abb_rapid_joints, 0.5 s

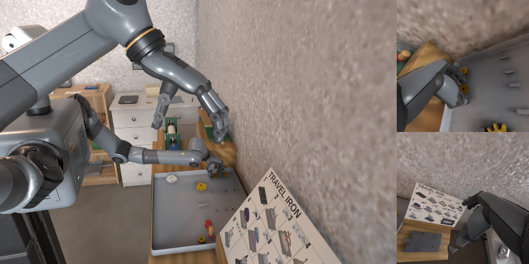R joints 39 121 10 120 110 -97 62, 413 -331 589, 0 0 -100, 91 -42 0, 96, tips 17 -13 122, 29 106 123, 6 107 125, -18 107 121. L joints 23 19 -20 79 -2 -68 50, 659 260 24, 0 0 -100, -92 -40 0, 32, tips 17 -22 123, 26 -71 125, 6 -71 124, -13 -40 67. Torso joints 756. Base. Camera 340 -730 775, 20 88 -44, 97 -22 1
T_ROB_R: MoveAbsJ [39.1,121.5,10.0,120.0,110.4,-96.7,61.8], vmax, fine, tool0;
T_ROB_R: g_MoveTo 96.0;
T_ROB_R: Set_thumb [16.8,-12.7,121.9];
T_ROB_R: Set_index [29.1,106.0,123.5];
T_ROB_R: Set_middle [5.6,107.0,124.6];
T_ROB_R: Set_ring [-18.0,106.8,121.1];
T_ROB_L: MoveAbsJ [22.5,19.0,-20.4,79.1,-1.8,-67.8,49.7], vmax, fine, tool0;
T_ROB_L: g_MoveTo 32.1;
T_ROB_L: Set_thumb [17.2,-22.3,123.5];
T_ROB_L: Set_index [25.7,-70.8,124.6];
T_ROB_L: Set_middle [5.6,-71.2,124.2];
T_ROB_L: Set_ring [-13.1,-40.2,66.6];
Set_torso [756.3];
Set_base [0.0,0.0,0.0];

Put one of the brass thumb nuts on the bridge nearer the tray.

T_ROB_R: MoveAbsJ [38.7,121.8,10.3,119.9,110.5,-96.4,61.8], vmax, fine, tool0;
T_ROB_L: MoveAbsJ [22.6,18.9,-20.4,78.5,-1.9,-67.4,49.8], vmax, fine, tool0;
T_ROB_L: g_MoveTo 21.1;
T_ROB_L: Set_thumb [17.0,-26.5,123.4];
T_ROB_L: Set_index [25.7,-67.4,124.5];
T_ROB_L: Set_middle [5.6,-67.9,124.2];
T_ROB_L: Set_ring [-13.3,-40.7,66.4];
